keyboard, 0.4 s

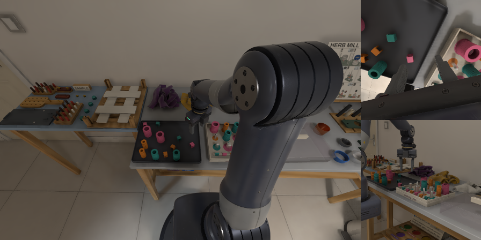R 78 559 418, 1 100 0, 78 0 63, 56. Base. Head 0 50. Camera 1472, 0 77 64, 100 0 0

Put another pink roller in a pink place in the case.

> a95 f2 w1
